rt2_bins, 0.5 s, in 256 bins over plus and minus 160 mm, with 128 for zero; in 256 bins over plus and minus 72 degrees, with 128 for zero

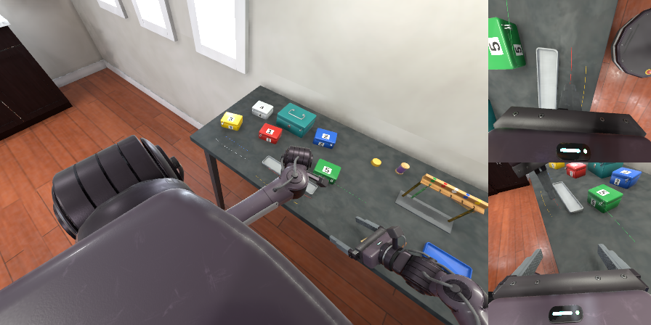R 500 14 904, 13 81 -57, 99 -15 0, 110. L 485 235 909, 19 2 -98, -97 -18 -19, 0. Camera 103 56 1572, 38 46 -80, 77 -64 0

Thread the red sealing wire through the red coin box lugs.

0 128 128 128 128 128 128 0 126 118 135 130 117 127 253
